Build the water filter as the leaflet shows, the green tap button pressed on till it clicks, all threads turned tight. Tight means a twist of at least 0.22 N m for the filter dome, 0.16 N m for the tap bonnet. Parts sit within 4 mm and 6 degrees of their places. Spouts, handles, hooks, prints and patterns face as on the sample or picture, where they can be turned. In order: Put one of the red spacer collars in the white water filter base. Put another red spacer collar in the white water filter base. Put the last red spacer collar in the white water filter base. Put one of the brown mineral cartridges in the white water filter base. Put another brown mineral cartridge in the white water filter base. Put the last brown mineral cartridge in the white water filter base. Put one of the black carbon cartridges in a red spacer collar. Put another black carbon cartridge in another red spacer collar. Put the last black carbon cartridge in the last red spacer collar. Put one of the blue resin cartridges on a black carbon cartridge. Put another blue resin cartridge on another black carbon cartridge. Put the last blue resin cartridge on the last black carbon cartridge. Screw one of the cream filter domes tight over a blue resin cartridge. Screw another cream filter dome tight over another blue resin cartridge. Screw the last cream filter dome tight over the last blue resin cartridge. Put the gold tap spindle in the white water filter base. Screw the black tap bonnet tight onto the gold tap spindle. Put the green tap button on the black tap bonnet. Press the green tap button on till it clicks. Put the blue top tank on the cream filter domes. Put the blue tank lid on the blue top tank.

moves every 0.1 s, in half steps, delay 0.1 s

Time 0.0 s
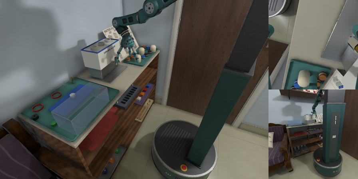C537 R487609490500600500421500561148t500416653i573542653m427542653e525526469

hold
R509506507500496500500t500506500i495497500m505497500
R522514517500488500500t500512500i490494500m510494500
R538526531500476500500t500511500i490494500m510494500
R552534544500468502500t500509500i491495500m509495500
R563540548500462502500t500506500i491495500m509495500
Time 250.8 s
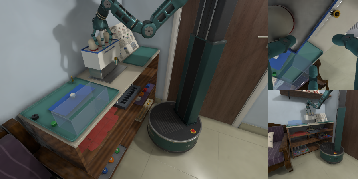C537 R447577475500600500595500469077t500456653i542524652m458524652e519557477

R442500489500500500500t500495499
R443500511t500494500
R448500531t500494501
R451496559t500495501
R456492578
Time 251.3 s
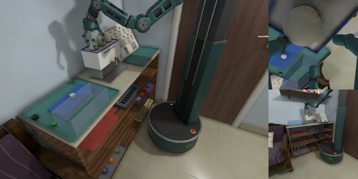C537 R434577475500600500595500469080t500451652i542524652m458524652e511548476

R471492560
Rt500502500
hold
R501500494
Rt500501500
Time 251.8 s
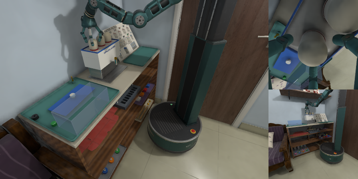C537 R429576485500600500595500469081t500451653i542524652m458524652e507543481

Rt500501500
Rt500505500i496498501m504498500
hold
Rt500505500i496498500m504498500
R500500500t500505500i496497500m504498500
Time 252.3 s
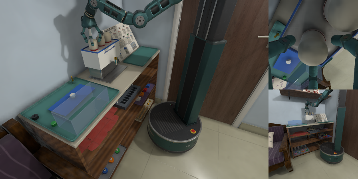C537 R429576485500600500595500469073t500455653i539522653m461522652e507543481

Rt500505500i495497500m504498500
Rt500505500m504498500
Rt500505500i496497500m504498500
Rt500506500i495497500m504498500
Rt500506500m504498500
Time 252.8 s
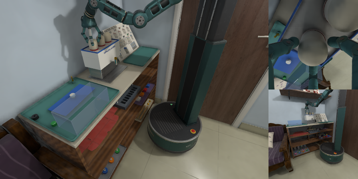C537 R429576485500600500595500469060t500463653i533519653m466520652e507543481

Rt500502500i496497500m504498500
Rt500500499i499500500m501499500
Rt500507498i493496498m507496498
Rt500513496i486492495m513492495
Rt500517495i481489492m518489493
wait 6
R500498500500510500500
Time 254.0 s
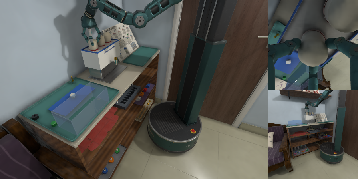C537 R429576485500600500595500469052t500466652i529517652m469518652e507543481

R500498500500528500500
R502498500500548500500
R502498500500564500500
R500498500500574500500
R500498500500576500500
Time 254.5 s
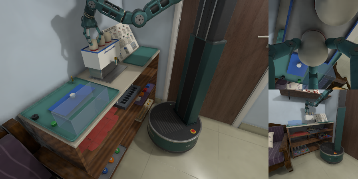C537 R429576485500600500581500441052t500466652i529517652m469518652e506540479

R500498498500576500500
R500498498500578500500
R500498500500568500500
R500498500500550500500
R500498500500530500500
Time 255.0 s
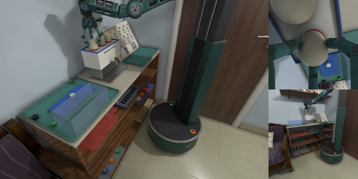C537 R429576485500600500527500404052t500466652i529517652m470518652e499527475

hold
R502498500500506500500
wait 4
R502496498
hold
hold
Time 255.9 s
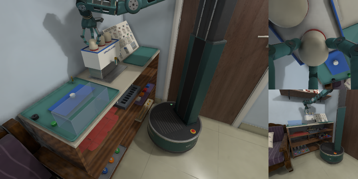C537 R429576485500600500516500401052t500466652i529517652m470517652e497522474

Rt500508498i491494497m509495498
Rt500501500i499500500m500500501
R502496500500500500500t500499500i501500500m499500500
R502498498500494500500t500499500i501501500m499501500
R502500498500470500500t500498499i502501499m498501499
R502500498500446500500i502501500
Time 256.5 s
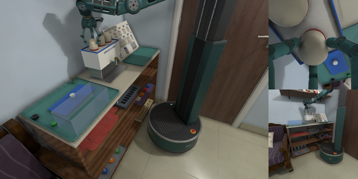C537 R429576484500600500517500402056t500464653i531518652m468518653e498523474

R502502502500430500500t500498500i502501500
R500500502500426500500t500498500i502501500
R500500502500424500500
R500500502500424500500
R500502502500424500500m499500500
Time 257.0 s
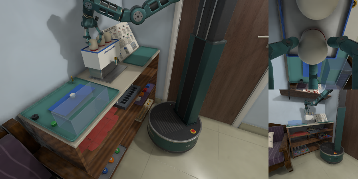C537 R429576484500600500570500428061t500461652i533519652m467519652e504538477

R500500500500428500500
R500500502500454500500
hold
R500502500500498500500
hold
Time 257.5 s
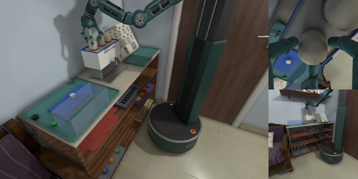C537 R429576484500600500595500469062t500460652i534520652m466520652e507543481

Rt500503500i498499500m501499500
Rt500505500i496498500m503498500
hold
Rt500505500i496498500m503498500
Rt500499500i496498501m503498501
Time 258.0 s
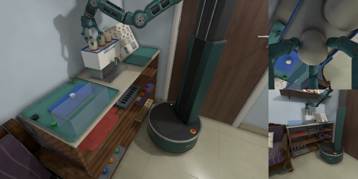C537 R429576484500600500595500468055t500464653i531518652m468518652e507543481

Rt500503500i497499500m502499500
Rt500508497i491495497m509495497
R500500500t500515496i484491494m516491494
R500500500500502500500t500516495i483490493m517490493
R502498500500516500500
R502500500500536500500t500514495
R500500500500554500500
R502500500500568500500
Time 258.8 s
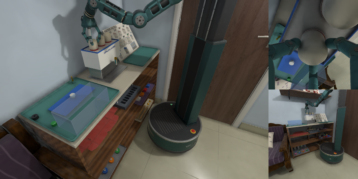C537 R429576484500600500591500458051t500466652i529517652m470517652e507542480

R502500498500574500500
R502502500500576500500
R500502500500576500500
R500504500500574498500
R500504500500560498500
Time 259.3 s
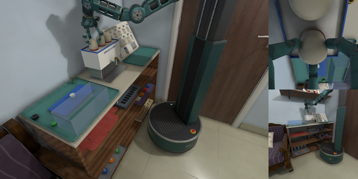C537 R429575484499600500550500413050t500466652i528516651m471517651e502533476

R500504500502542500500
R500504500500522500500
R500504498500510500500
hold
hold
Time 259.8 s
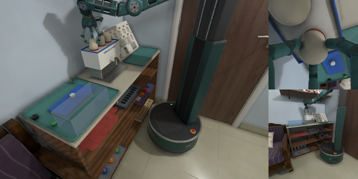C537 R429575485499600500522500402050t500467651i528516651m470517651e498525474

Rt500509498i488493496m512492496
Rt500503499i496498499m504497499
Rt500499500i501500500m499500500
Rm499501500
Rt500499500i501501500m498501500
R500504500t500498500i502501500m498501500
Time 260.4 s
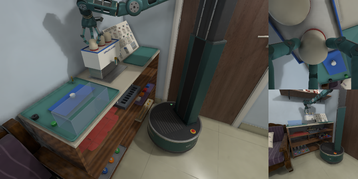C537 R429575484499600501521501402054t500465652i530517652m469518651e498525474

Rt500497500i503502500m497502500
Rt500497500
Ri502501500
Rt500498500i502501500
R500496500i502501501m499500501
R500486500
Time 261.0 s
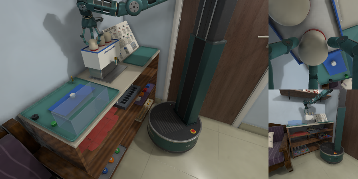C537 R429576484500600500520500402062t500461652i534519652m465520651e498525474

R500470500t500499501
R500452500
R500444500
R502450500
R502464500
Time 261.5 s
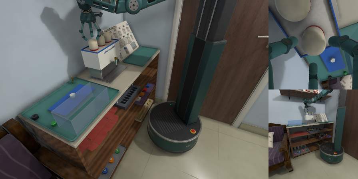C537 R429567484499600500520501402065t500459653i535520653m465520652e497522474

R500480498
hold
hold
hold
hold
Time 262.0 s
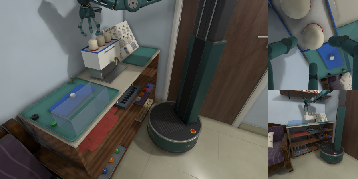C537 R429562484499600500520500402065t500459653i535520653m465520652e497520474

hold
R500502502
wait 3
B500500503
B500500511
B500500523
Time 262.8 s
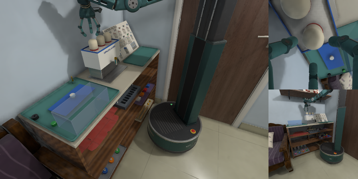C537 R429562484499600500521500402065t500459653i535520653m465520652e497520474

R499500496 B500500535
B500500546
B500500556
R501498496 B500500565
B500500571
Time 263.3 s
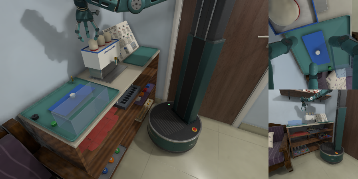C537 R432562457500600500536500407065t500459653i535520653m465520652e500520461

B500500576
B500500579
B500500581
B500500581
B500500579
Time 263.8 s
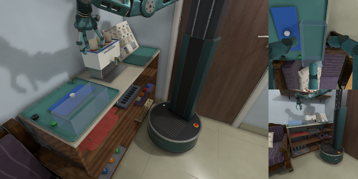C537 R448562412499600500560500420065t500459653i535520653m465520652e512520435

B500500575
B500500569
B500500561
B500500552
R498500502 B500500542
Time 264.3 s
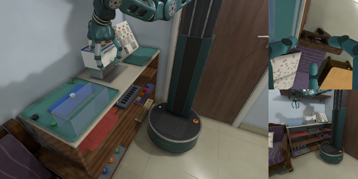C537 R472562377499600500579501438065t500459653i535520653m465520652e529520414

B500500531
B500500519
R498500502
R496500502 B505500500
B513500499
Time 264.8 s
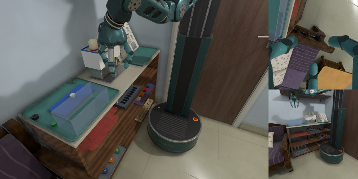C537 R481562368499600500583501445065t500459653i535520653m465520652e537520408

R498502498 B522500499
B530500500
B538500500
B546500500
B552500499
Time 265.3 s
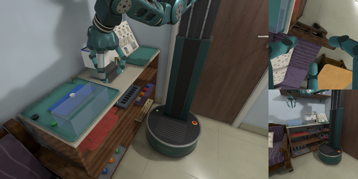C537 R475562355499600500583500445065t500459653i535520653m465520652e531520397

B558500499
B563500500
B567500500
B570500500
B572500500
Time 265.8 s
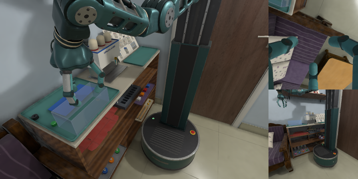C537 R460562326499600500583500444065t500459653i535520653m465520652e517520370

B574500500
B573500499
B572500499
B569500500
B566500500
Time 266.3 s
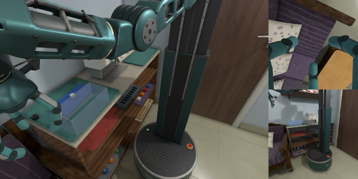C537 R443562292499600500583500444065t500459653i535520653m465520652e500520336

B562500500
B557500500
B551500500
B544500499
B536500499
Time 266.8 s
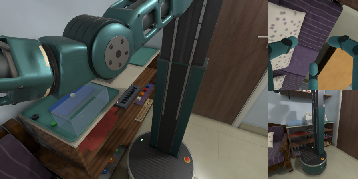C537 R429563265499600500583500444065t500459653i535520653m465520652e486520307

B528500500
B520500500
B511500500
B503500498
B500500493
